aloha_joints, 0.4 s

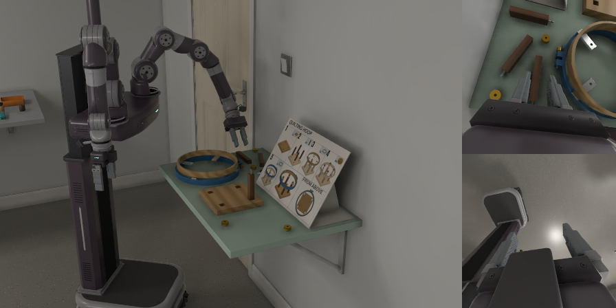R joints 75 2 50 121 3 6 -78, 117 -397 151, 0 0 -100, 0 -100 0, 94. L joints 31 35 66 55 69 43 36, 471 269 72, 38 -51 -77, -80 -60 1, 35. Torso joints 790. Base. Camera 942 -2072 972, -20 91 -37, 98 21 -1
[0.539, 0.608, 1.158, 0.967, 1.200, 0.753, 0.626, 0.37, 1.313, 0.042, 0.881, 2.117, 0.055, 0.104, -1.369, 1.00, 0.790, 0.000, 0.000, 0.000]

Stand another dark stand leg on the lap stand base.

[0.543, 0.686, 1.149, 0.913, 1.222, 0.754, 0.606, 0.37, 1.313, 0.041, 0.881, 2.117, 0.057, 0.104, -1.370, 1.00, 0.790, 0.000, 0.000, 0.000]
